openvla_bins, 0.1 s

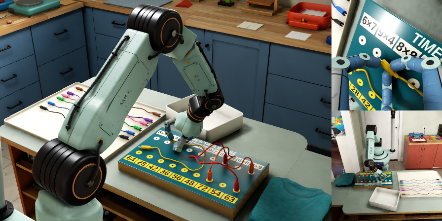R 31 109 1480, -40 62 68, 72 67 -19, 16, tips 0 -20 133, 12 8 129, -12 8 129. Base. Camera 1669, -2 -87 -49

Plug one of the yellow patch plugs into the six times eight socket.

128 127 128 128 128 128 8 128 129 128 129 128 128 128 128 128 128 128 128
